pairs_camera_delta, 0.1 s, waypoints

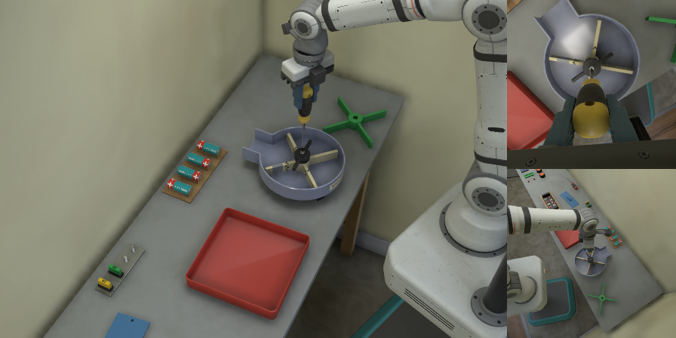R 119 -159 1470, 1 66 75, 84 -42 36, 31. Base. Camera 1268, 0 -66 -75

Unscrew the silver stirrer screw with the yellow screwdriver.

position x=+1 y=+0 z=+0 rotation rx=+0.5 ry=+12.9 rz=+14.9 grip=-31 | base forward=-1 left=+0 turn_left=+0.0
